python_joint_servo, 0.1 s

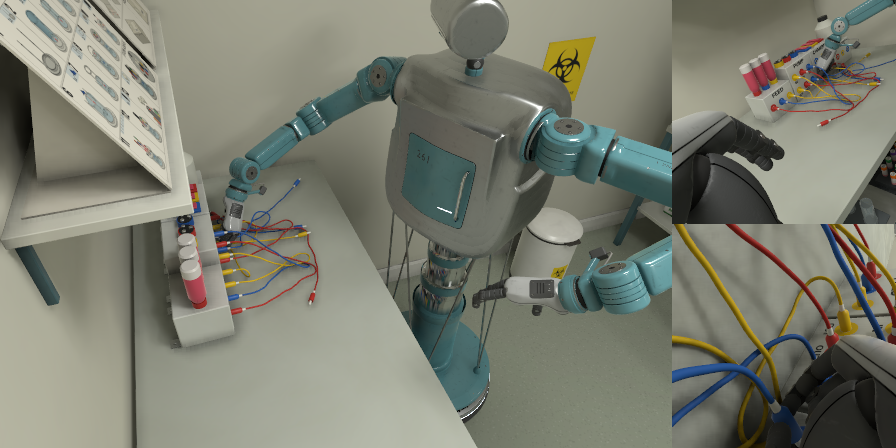R joints 19 53 -26 80 66 -38 -72, 507 -451 30, 39 -41 -83, 51 84 -17, 1, tips 18 35 105, 18 57 108, 6 45 63. L joints 85 103 -95 122 133 -53 -48, 291 327 250, -18 -34 -92, -64 75 -15, 96, tips 15 12 123, 21 -106 124, 4 -106 125. Torso joints 373. Base. Camera 957 577 978, -51 -58 -64, -75 66 0
right.servo_j([0.327, 0.922, -0.446, 1.391, 1.144, -0.667, -1.254])
right.gripper.move(0.001)
right.move_thumb(0.018, 0.035, 0.105)
right.move_index(0.018, 0.057, 0.108)
right.move_middle(0.006, 0.045, 0.063)
left.servo_j([1.490, 1.805, -1.666, 2.125, 2.326, -0.928, -0.832])
left.gripper.move(0.096)
left.move_thumb(0.015, 0.012, 0.123)
left.move_index(0.021, -0.106, 0.124)
left.move_middle(0.004, -0.106, 0.125)
torso.move(0.373)
base.move(0.000, 0.000, 0.000)

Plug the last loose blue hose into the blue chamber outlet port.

right.servo_j([0.341, 0.916, -0.446, 1.379, 1.138, -0.669, -1.253])
right.gripper.move(0.000)
right.move_thumb(0.020, 0.054, 0.095)
right.move_index(0.022, 0.040, 0.097)
right.move_middle(0.006, 0.045, 0.062)
left.servo_j([1.489, 1.802, -1.666, 2.122, 2.326, -0.928, -0.831])
